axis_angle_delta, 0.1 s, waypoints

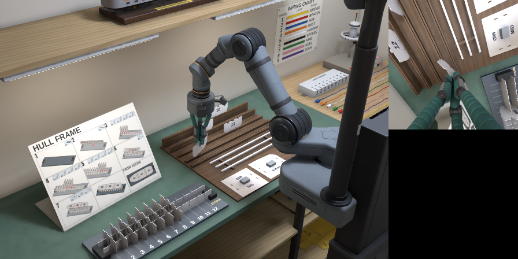R 544 160 110, 1 1 -100, -94 -35 -1, 6. Base. Camera -621 1197 1125, 64 -56 -53, -65 -76 1

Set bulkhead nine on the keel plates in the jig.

position: -4.8 2.2 0.2; rotation: -0.02 0.04 1.00 12.8; gripper: 0.0
base: 0.0 0.1 0.0
